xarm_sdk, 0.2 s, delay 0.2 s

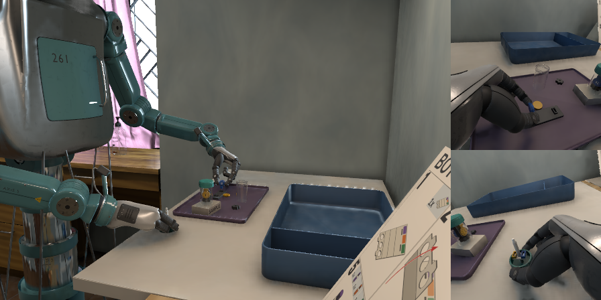R 385 -32 13, 17 81 -56, 98 -20 2, 20, tips 15 23 124, 15 70 125, 6 45 63. L 420 286 40, -1 -71 -71, -100 2 0, 7, tips 15 -31 124, 16 -62 125, 6 -44 64. Base. Camera 754 -732 326, -30 94 -17, 95 30 0
right.set_servo_cartesian([384.7, -32.5, 12.9, 177.7, -55.7, 80.6])
right.set_gripper_position(175)
right.move_thumb(15.5, 22.6, 124.1)
right.move_index(14.7, 70.0, 125.2)
right.move_middle(6.5, 44.8, 62.7)
left.set_servo_cartesian([420.0, 285.7, 40.4, -179.9, -45.1, -91.2])
left.set_gripper_position(61)
left.move_thumb(15.1, -31.4, 123.8)
left.move_index(15.8, -62.3, 125.2)
left.move_middle(6.3, -44.1, 63.8)
base.move(0.0, 0.0, 0.0)

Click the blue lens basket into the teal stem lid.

right.set_servo_cartesian([384.6, -32.5, 12.4, 177.6, -55.7, 80.6])
right.set_gripper_position(40)
right.move_thumb(14.7, 31.7, 122.3)
right.move_index(15.8, 60.9, 123.3)
right.move_middle(6.5, 44.6, 63.2)
left.set_servo_cartesian([387.4, 239.5, 73.9, -180.4, -44.0, -90.8])
left.set_gripper_position(0)
left.move_thumb(16.1, -41.4, 121.8)
left.move_index(17.3, -52.1, 122.1)
left.move_middle(6.3, -44.9, 63.0)
